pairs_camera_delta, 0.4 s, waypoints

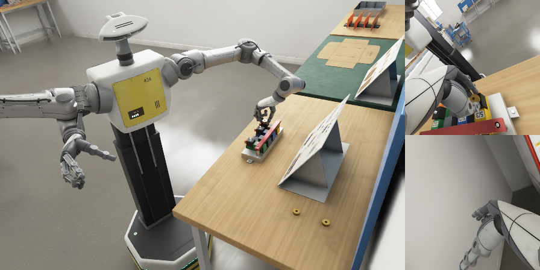R -291 86 820, 87 43 -24, -43 41 -80, 104, tips 9 -10 133, 25 112 135, 7 113 135, -11 113 131. L 320 -79 1515, 11 81 57, 94 9 -32, 19, tips 16 -33 134, 26 -66 135, 7 -69 135, -11 -45 62. Base. Camera 935, -11 -81 -57

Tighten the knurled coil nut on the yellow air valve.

R: position x=-1 y=+0 z=+0 rotation rx=-0.1 ry=+0.0 rz=-0.1 | L: position x=-2 y=+1 z=+0 rotation rx=+0.3 ry=+2.6 rz=+1.9 grip=+3 thumb thumb_x=+0 thumb_y=+2 thumb_z=-1 index index_x=+0 index_y=-2 index_z=+0 middle middle_x=+0 middle_y=-2 middle_z=-1 ring ring_x=+0 ring_y=+0 ring_z=+1 | base forward=+0 left=+0 turn_left=+0.0
